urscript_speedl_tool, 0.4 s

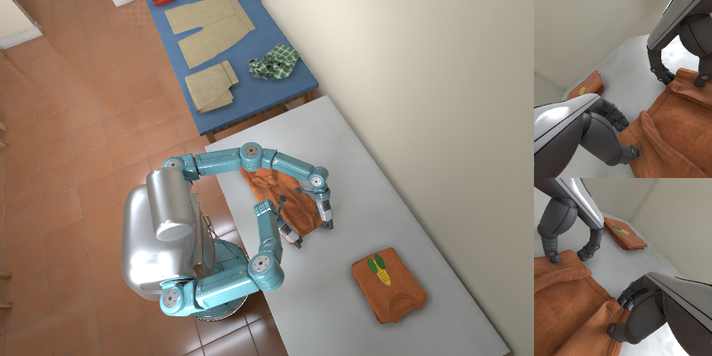R -50 1301 387, 6 100 6, 67 0 -74, 36, tips 15 21 124, 21 72 126, 4 72 125. L 76 1301 458, -8 100 -3, -38 0 93, 37, tips 15 -21 124, 21 -72 125, 4 -73 125. Base. Camera 2118, -11 88 46, 99 12 0

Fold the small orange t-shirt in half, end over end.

speedl(in_tool([0.000, -0.011, 0.002, 0.00, 0.00, 0.00]), a=5) # right
rq_move(255) # right
set_thumb([0.009, 0.096, -0.036]) # right
set_index([-0.004, -0.064, -0.021]) # right
set_middle([0.003, -0.036, -0.013]) # right
speedl(in_tool([0.000, 0.012, 0.001, 0.00, 0.00, 0.00]), a=5) # left
rq_move(200) # left
set_thumb([0.004, -0.035, -0.008]) # left
set_index([-0.001, 0.025, -0.006]) # left
set_middle([0.000, 0.014, -0.002]) # left
set_base([0.000, 0.000, 0.000])
